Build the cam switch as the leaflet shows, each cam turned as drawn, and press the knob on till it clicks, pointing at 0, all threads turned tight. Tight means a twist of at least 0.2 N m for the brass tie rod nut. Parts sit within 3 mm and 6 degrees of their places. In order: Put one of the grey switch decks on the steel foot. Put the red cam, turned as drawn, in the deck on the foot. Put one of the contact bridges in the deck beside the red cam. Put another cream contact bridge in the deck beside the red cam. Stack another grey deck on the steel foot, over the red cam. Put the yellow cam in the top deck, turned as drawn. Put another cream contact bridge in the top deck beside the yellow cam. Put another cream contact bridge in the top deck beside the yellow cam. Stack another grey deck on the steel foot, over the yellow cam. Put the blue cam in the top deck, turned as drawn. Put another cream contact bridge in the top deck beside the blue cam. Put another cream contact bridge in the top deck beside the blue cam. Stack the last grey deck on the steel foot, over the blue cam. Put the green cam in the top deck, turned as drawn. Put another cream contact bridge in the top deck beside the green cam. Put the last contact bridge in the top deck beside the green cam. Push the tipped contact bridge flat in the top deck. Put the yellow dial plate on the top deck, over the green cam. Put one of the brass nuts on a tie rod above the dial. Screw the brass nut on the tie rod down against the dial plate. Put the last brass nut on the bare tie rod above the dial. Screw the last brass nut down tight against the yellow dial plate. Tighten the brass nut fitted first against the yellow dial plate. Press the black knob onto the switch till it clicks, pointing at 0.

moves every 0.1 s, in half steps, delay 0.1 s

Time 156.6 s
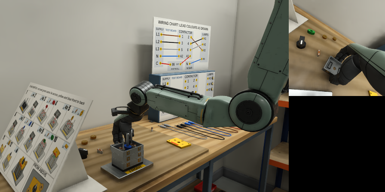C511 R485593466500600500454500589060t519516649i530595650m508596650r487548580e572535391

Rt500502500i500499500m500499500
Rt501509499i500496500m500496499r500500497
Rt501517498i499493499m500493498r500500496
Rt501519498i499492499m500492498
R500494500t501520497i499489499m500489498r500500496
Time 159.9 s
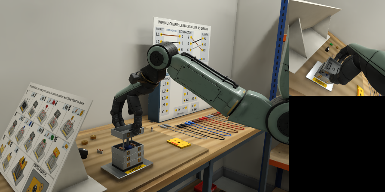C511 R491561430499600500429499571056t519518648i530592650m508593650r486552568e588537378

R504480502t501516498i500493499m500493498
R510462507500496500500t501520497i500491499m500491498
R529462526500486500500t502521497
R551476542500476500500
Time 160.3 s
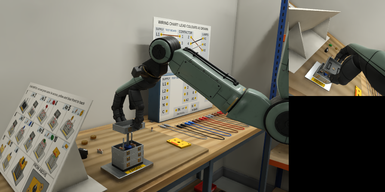C511 R493556432499600500428499569055t519518648i531592650m509592650r486552568e587537379

R564502551500470500500t501519497
R567526554499468497500t501517498i499492499m499492498
R565544553499468497500t501516498
R563556552501468498500t501515498
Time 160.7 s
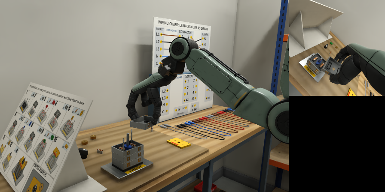C511 R507558443500600500414500551055t519518648i531592650m508593650r486552568e590537378

R560570549503472499500i500493500m500493499
R554580543502474501500t501514499
R542586533500480500500
R528586524501486498500t501513499i499494499m500494499
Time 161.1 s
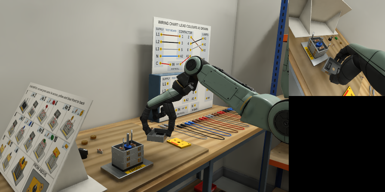C511 R519574453499600500405499531055t519518649i531592650m508593650r486552568e592537376

R515576514t501510499i499495499m500495499
R506556505503498499500t501508499i500496499m500496499
R503532499t500506499i500497499m500497499r501499501
R503512499t500507499
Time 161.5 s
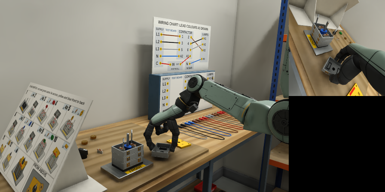C511 R522589456500600500404500527056t519517649i531592650m509593650r486552568e592537376

R500500500500500500500t501511499i499495500m499495499
Rt501517498i499492499m499492498
Rt501521497i499490499m499491498
Rr500500499
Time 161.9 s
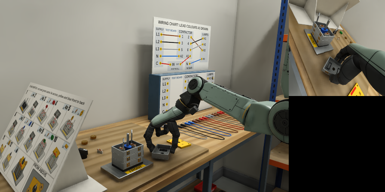C511 R522589456500600500404500527055t519518649i530592650m508593650r487551569e592537376

R500500500t501519497i500491499
R500506500t501517498
R500514500t501516498i500492499m500492499
R500516500500498500500t501515498m500493499
R502514501t501510499i500495499m500495499
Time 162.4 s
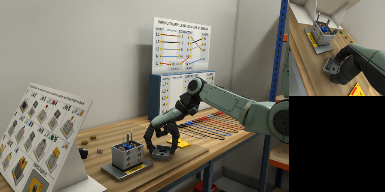C511 R522591456500600500404500527055t519518649i531592650m508593650r487551568e592537376

R502512501t500503500i500499500m500499500
Rt499500500i500501500m500501500
Rm500501500
Rt499500500i500501500m500501500
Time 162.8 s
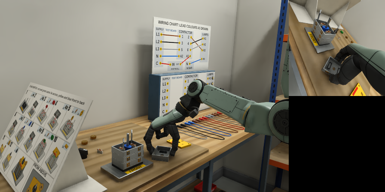C511 R522592456500600500403500526057t519517649i531593650m508593650r487551568e592537376

Rt500499500i500501500m500501500
Rt500497500i500504500m500504500
Rt501494500i500507500m500507500r500499504
Rt501495500r500498507
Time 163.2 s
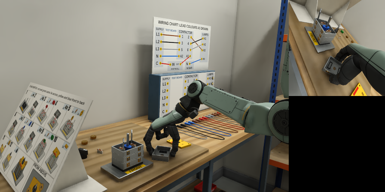C511 R522593456500600500403500526063t519515649i531596650m508596650r487551568e592537376

Rt500498500r500497508
Rr500499507
Rr500500505
Rr500500503
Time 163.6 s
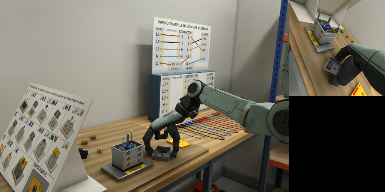C511 R522593456500600500403500526071t519511649i531601650m508601650r487548576e592537376

hold
Rr500500501
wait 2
R500488500
R500476500
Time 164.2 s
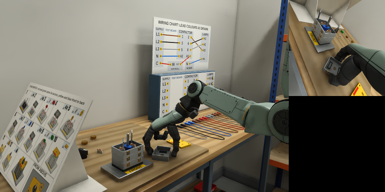C511 R522593456500600500403500526071t519511649i531601650m508601650r487549580e592537376

R500466500
R500460500t500499500i500501500m500501500
R502464501500498500500
R502474501
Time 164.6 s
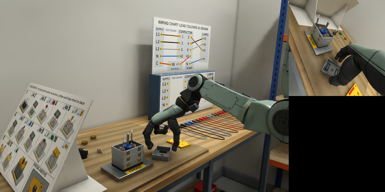C511 R522586456500600501403500526071t519511649i531601650m508601650r487549580e592537376

R500486500
R500496500
hold
hold
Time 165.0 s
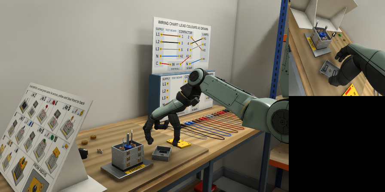C511 R523582456500600500403500525072t519511649i531602650m508602650r487549580e591537377

R500516500
R499532502
R500538500
R500534500
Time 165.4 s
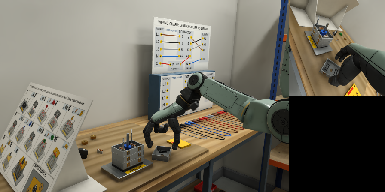C511 R522587456500600500403500525072t519511649i531602650m508602650r487549580e591537377

R501530498
R500524500
R500512500
hold
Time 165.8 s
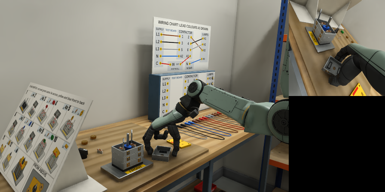C511 R522593456500600500403500525072t519511649i531602650m508602650r487549580e592537376

hold
Rt500504500i500496500m500496500
Rt500505500i500494500m500495500
Rm500495500
Rt500504500i500495500m500495500
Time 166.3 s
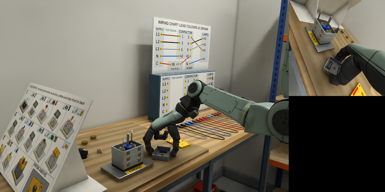C511 R522593456500600500403500525064t519514649i531597650m508598650r487549580e592537376

Rt500504500i500496500m500495500
Rt500504500
Rt500502500m500499500
Rt501510499i499496500m500496499r500500497
Rt501517498i499492499m500492498r500500496
Rt501518497i499491499
